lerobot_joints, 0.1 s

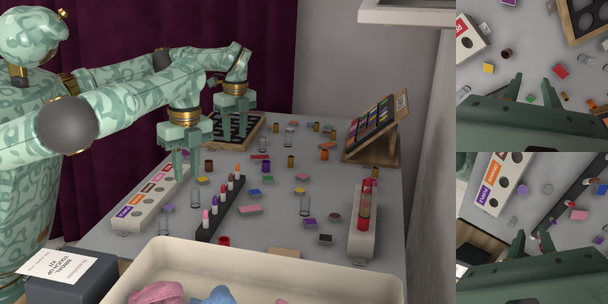R joints 134 17 -99 88 -102 109 -97, 552 -47 128, 0 0 -100, 76 66 0, 29. L joints 122 43 -90 84 141 -124 35, 618 271 101, 0 1 -100, 76 65 1, 40. Torso joints 130. Base. Camera 775 -997 590, -13 91 -39, 99 14 0
{"right_j1.pos": 134.5, "right_j2.pos": 17.4, "right_j3.pos": -98.7, "right_j4.pos": 88.4, "right_j5.pos": -101.8, "right_j6.pos": 109.1, "right_j7.pos": -96.8, "right_grip.pos": 26, "left_j1.pos": 122.5, "left_j2.pos": 43.3, "left_j3.pos": -89.5, "left_j4.pos": 83.9, "left_j5.pos": 141.1, "left_j6.pos": -124.4, "left_j7.pos": 35.4, "left_grip.pos": 37, "t1.pos": 129.7, "forward.pos": 0.0, "left.pos": 0.0, "turn_left.pos": 0.0}

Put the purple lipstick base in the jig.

{"right_j1.pos": 132.6, "right_j2.pos": 14.4, "right_j3.pos": -99.6, "right_j4.pos": 82.4, "right_j5.pos": -103.0, "right_j6.pos": 108.4, "right_j7.pos": -91.8, "right_grip.pos": 26, "left_j1.pos": 117.9, "left_j2.pos": 36.9, "left_j3.pos": -85.8, "left_j4.pos": 72.5, "left_j5.pos": 136.0, "left_j6.pos": -125.0, "left_j7.pos": 21.4, "left_grip.pos": 37, "t1.pos": 129.8, "forward.pos": 0.0, "left.pos": 0.0, "turn_left.pos": 0.0}
